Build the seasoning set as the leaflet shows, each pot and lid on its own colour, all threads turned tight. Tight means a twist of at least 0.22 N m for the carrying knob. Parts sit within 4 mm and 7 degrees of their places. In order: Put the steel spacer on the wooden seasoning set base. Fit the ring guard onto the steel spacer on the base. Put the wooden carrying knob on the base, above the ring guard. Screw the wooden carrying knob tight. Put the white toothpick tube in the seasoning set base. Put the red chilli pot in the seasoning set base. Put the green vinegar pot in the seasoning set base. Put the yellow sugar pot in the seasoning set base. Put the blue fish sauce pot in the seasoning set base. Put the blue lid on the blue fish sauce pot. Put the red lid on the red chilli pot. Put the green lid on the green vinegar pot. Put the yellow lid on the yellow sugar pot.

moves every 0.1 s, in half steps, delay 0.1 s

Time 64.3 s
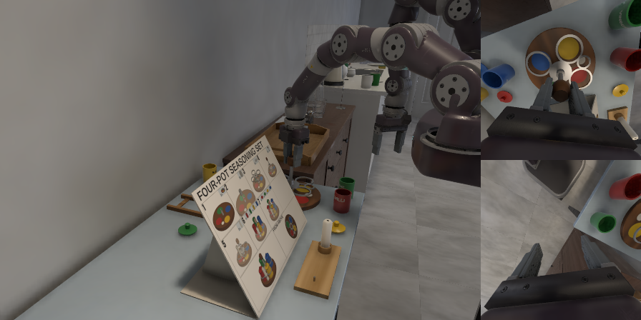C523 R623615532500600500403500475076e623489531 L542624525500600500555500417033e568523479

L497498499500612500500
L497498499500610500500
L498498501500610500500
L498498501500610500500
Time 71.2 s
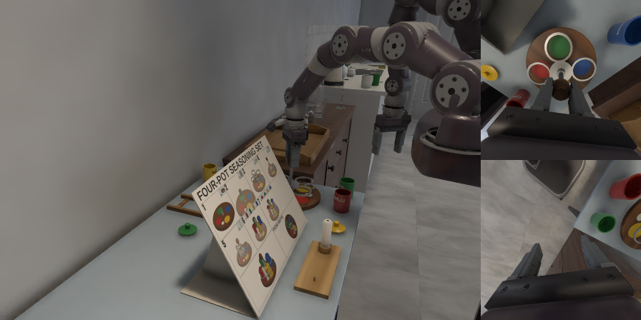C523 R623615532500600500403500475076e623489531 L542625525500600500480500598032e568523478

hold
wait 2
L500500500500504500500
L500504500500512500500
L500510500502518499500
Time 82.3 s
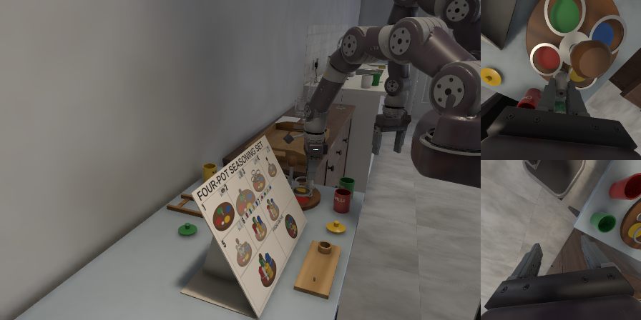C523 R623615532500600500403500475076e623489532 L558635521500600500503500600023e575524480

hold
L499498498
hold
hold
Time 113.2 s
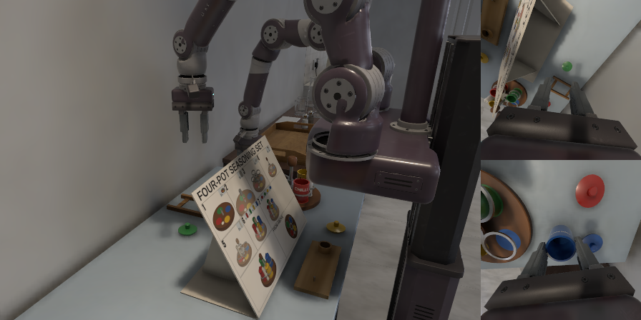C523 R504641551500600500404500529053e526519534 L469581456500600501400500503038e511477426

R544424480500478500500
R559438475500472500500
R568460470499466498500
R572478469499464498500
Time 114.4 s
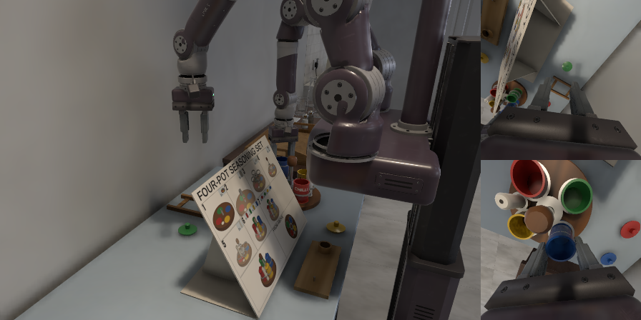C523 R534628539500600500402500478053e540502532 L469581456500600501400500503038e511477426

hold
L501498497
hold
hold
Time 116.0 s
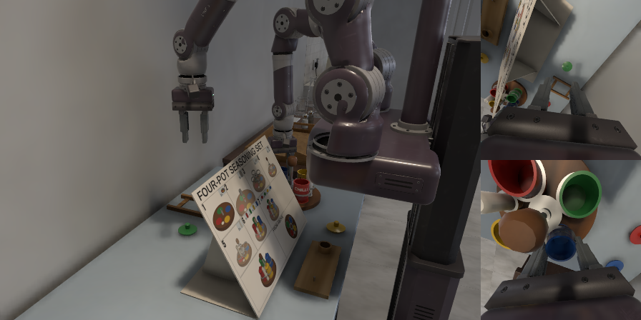C523 R533638539500600500402500478053e535511536 L469581456500600501400500503038e512478426

hold
hold
R501494497 L502502499
R502474499 L497522503
R500452500 L492546509
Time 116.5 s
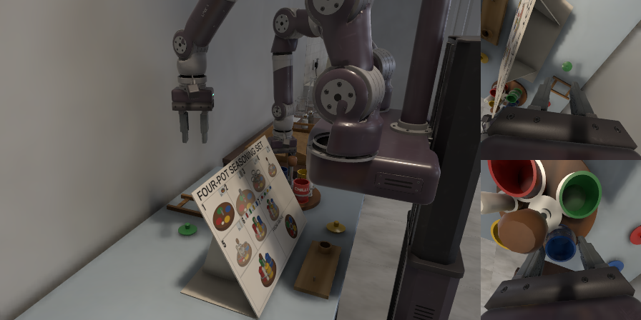C523 R533638538500600500402500479064e535511536 L469581456500600501400500503038e511478426

R493450504 L489572512
R482460510 L486590515
R457472524 L485598517
R431484541500500500474e491500490 L486600517e473540521
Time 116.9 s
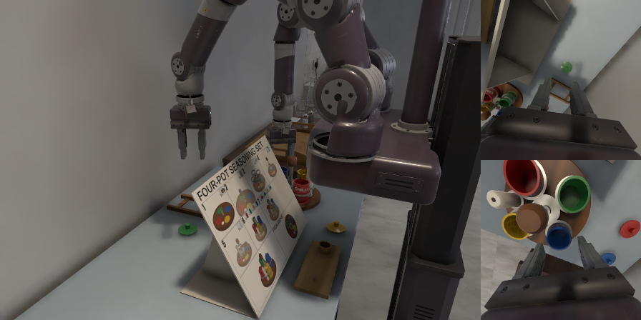C523 R532629540500600500402500478064e538503533 L466596459500600500400500503038e504487432

R419494549 L486600517e453570538
R415498550 L486600517
R414506552 L486598515
R416514552 L488598514501500502500
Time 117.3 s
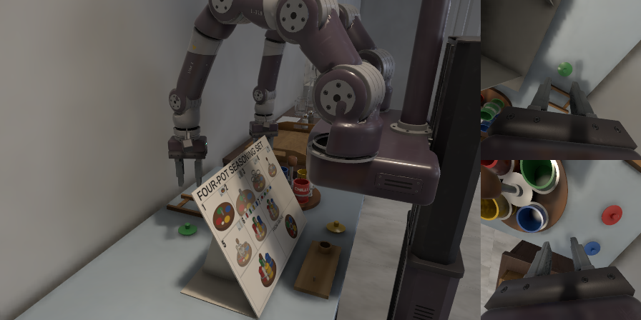C523 R515627550500600500402500478038e534505533 L463617463501600500400501503038e494502440

R417522549 L492592513
R422534546 L493582511
R435548539 L494562506
R451554530 L497542503
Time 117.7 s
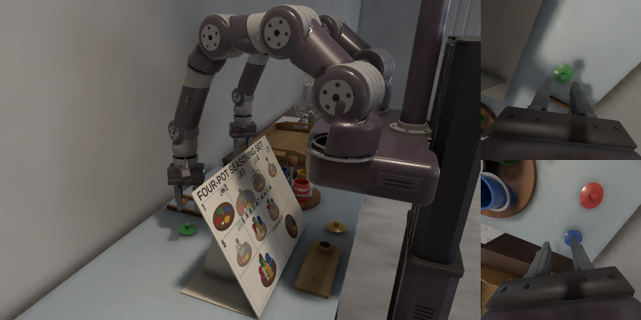C523 R497632561501600500402501478038e527518536 L460637466501600500400501503038e488520445

R473550515 L500520500
R491538505
R498520501
hold
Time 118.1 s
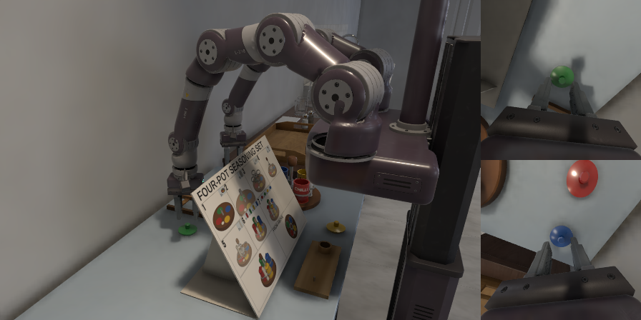C523 R490643566501600500402501478038e524532537 L459643467500600500400500503038e487525446

hold
hold
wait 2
L499498496
hold
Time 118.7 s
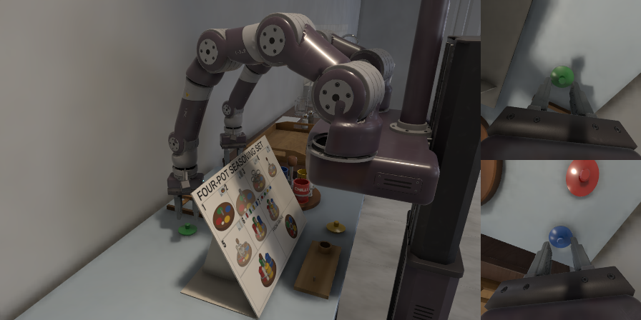C523 R489644566500600500402500478038e524532537 L459643467500600500400500503038e487525446

hold
hold
R502512499
R502526499
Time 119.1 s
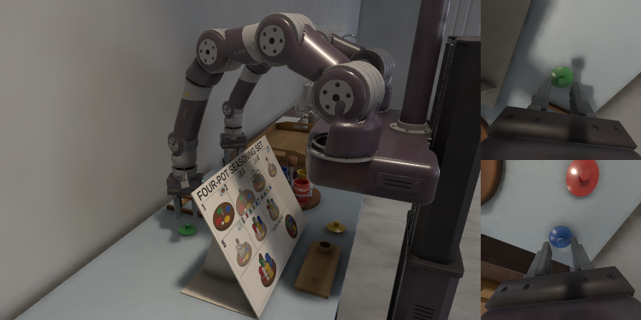C523 R489644566500600500402500478038e524532537 L459643467500600500400500503038e487525445

R502530499
R501526497
R503518497
R501508497
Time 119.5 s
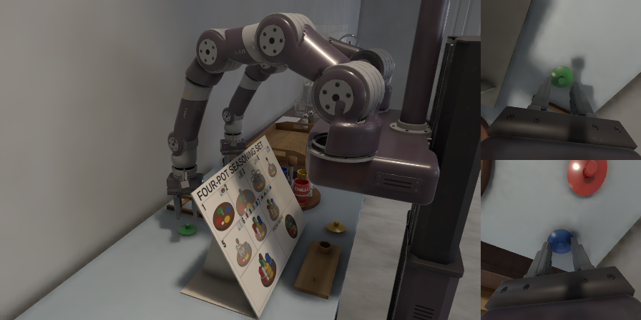C523 R490650566500600500402500478038e523538538 L459643467500600500400500503038e487525445

R501502497
R501500497
hold
R501498497500500500473
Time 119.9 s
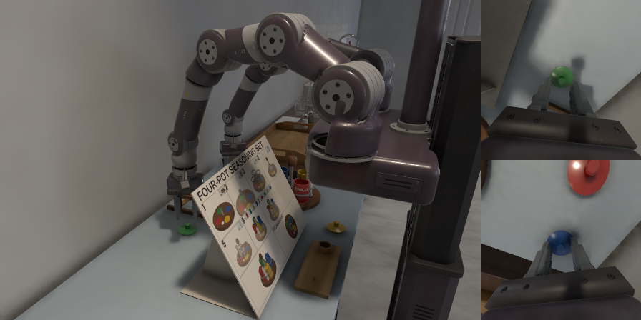C523 R490651566500600500402500478038e523540538 L459643467500600500400500503038e487525445

hold
hold
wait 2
R502498499501500502496
hold
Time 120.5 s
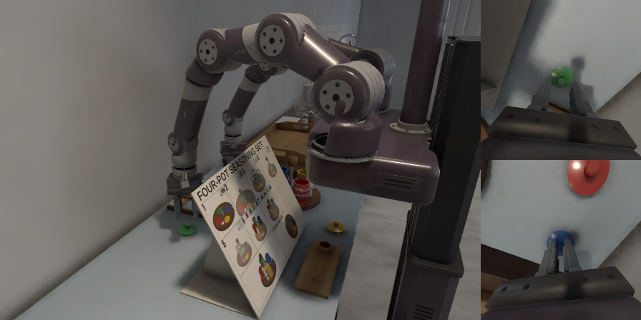C523 R490651566500600500402500478015e523540538 L459643467500600500400500503038e487525445

hold
R503470497
R506440494
R520418485
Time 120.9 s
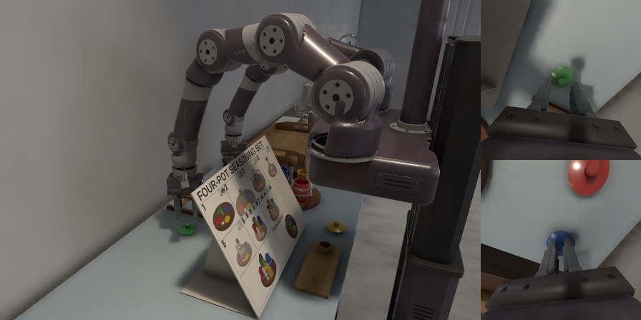C523 R490649566499600500402499478015e524537538 L459643467500600500400500503038e487525445

R538412475
R557420463499498498500
R573434454
R582452449
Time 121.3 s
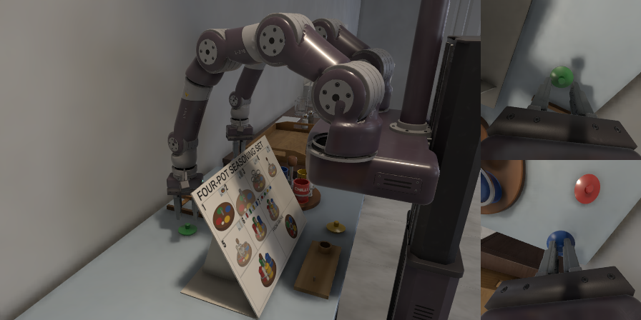C523 R495634562499600501402499478015e527517536 L459643467500600500400500503038e487525446

R587466445
R591480442
R593490441499498498500
R587498445
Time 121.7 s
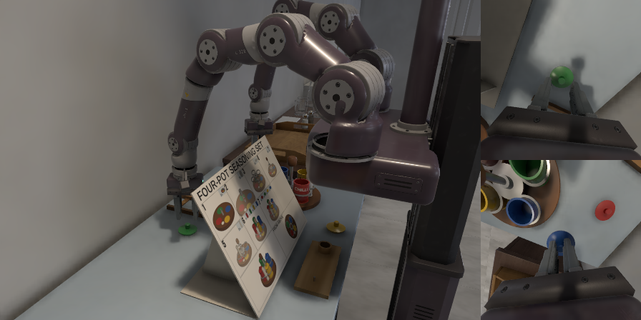C523 R515625550499600501403499477015e535503532 L459643467500600500400500503038e487525445

R579502452
R559508462
R538510475
R519506488
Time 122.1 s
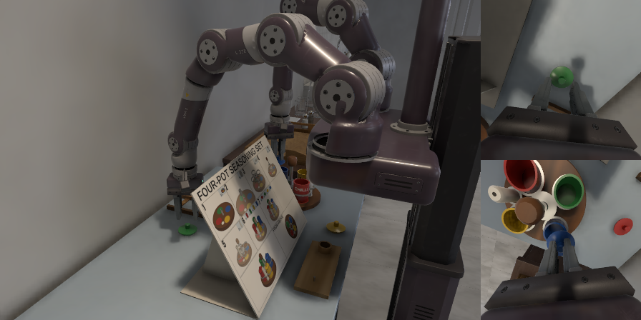C523 R531626540499600500403500477015e540500531 L459643467500600500400500503038e487525445

hold
hold
R501498497
R501500497
R501508497
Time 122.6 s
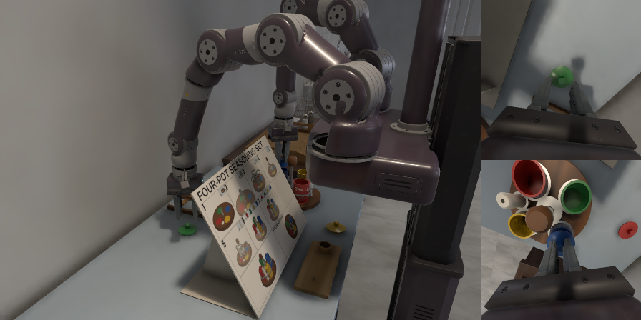C523 R533627538500600500403500477015e540501532 L459643467500600500400500503038e487525445

R501514497
R499516498
R499516498500498500500
R501514497
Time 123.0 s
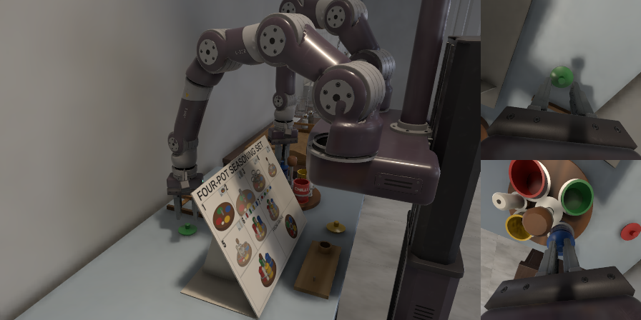C523 R533630538500600500403500477015e539504532 L459643467500600500400500503038e487525445

R502510499500500500500
hold
R501500497
hold
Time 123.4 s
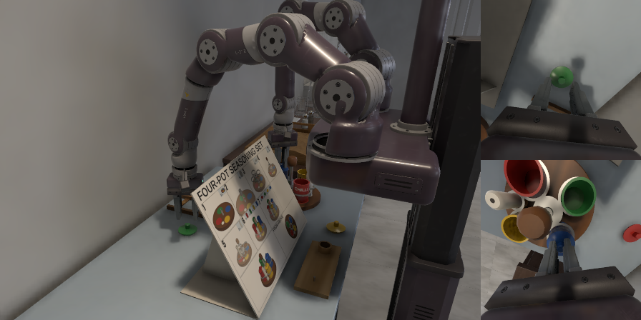C523 R533632538500600500403500476015e538506533 L459643467500600500400500503038e487525445

hold
R501500497500500500513
hold
hold
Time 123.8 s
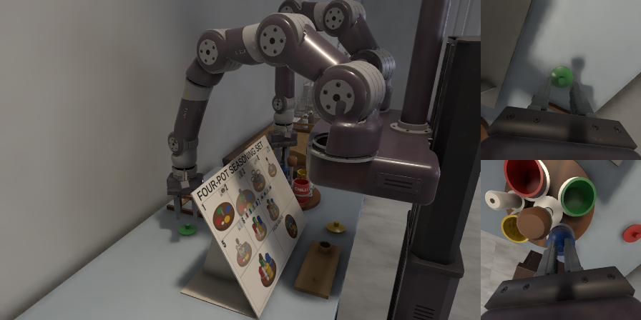C523 R533633538500600500403500476028e538506533 L459643467500600500400500503038e487525445

hold
R501494497
R501472497
R499452498
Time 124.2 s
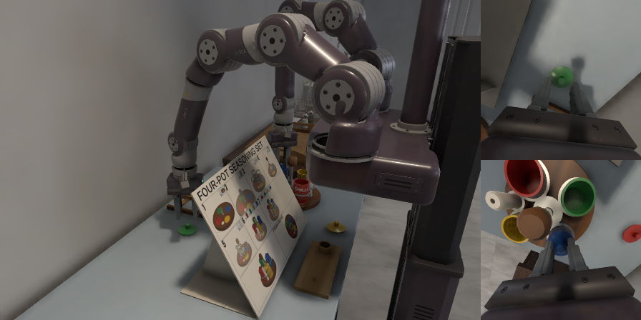C523 R533632538500600500403500476028e538506533 L459643467500600500400500503038e487525445

R489448499
R472458498500500500510
R440472496
R411484497
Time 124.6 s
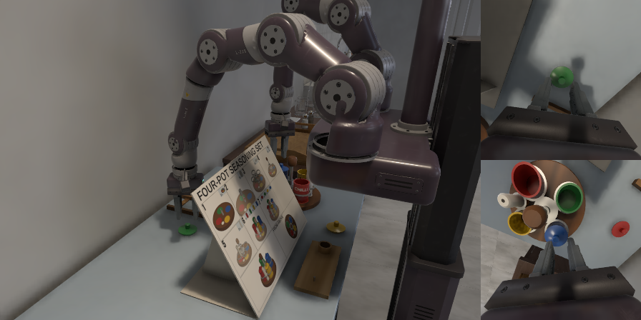C523 R529622538500600500403500476028e540497529 L459643467500600500400500503038e487525445

R398494495
R393502494
R394512496
R396524495
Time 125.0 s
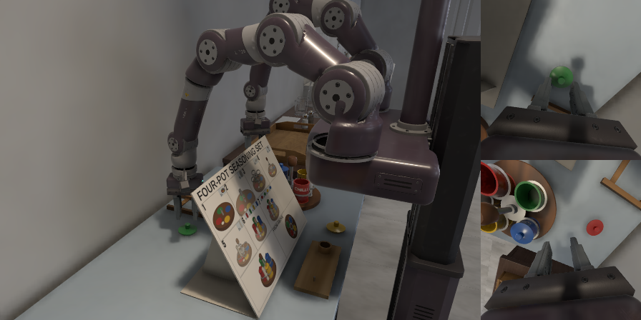C523 R509621538501600500403501476038e531500523 L459643467500600500400500503038e487525446

R402540495
R413554496
R432568496
R453574498
